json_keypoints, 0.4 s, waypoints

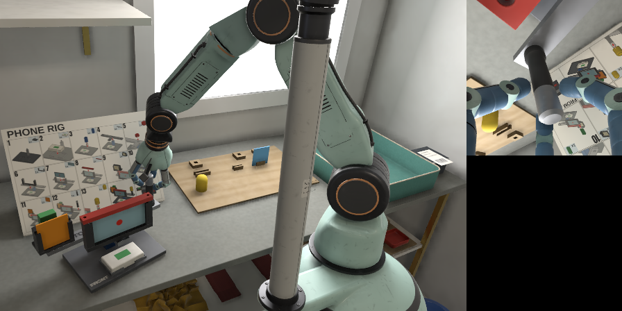R 420 309 172, 33 2 -94, 85 44 31, 32, tips 0 -23 145, 21 13 146, -20 12 146. Base. Camera -469 579 772, 75 -45 -48, -47 -88 8
{"arm": {"points": [380.0, 306.7, 285.5, 397.7, 298.2, 164.4, 441.3, 320.7, 180.1], "thumb": [0.0, -23.2, 145.3], "index": [20.8, 13.0, 146.0], "middle": [-20.3, 12.1, 145.9]}, "base": [0.0, 0.0, 0.000]}

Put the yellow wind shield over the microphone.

{"arm": {"points": [379.9, 306.8, 294.6, 390.5, 294.6, 170.9, 448.3, 324.4, 191.8], "thumb": [0.0, -34.0, 146.5], "index": [29.2, 17.0, 146.9], "middle": [-29.3, 17.2, 146.5]}}
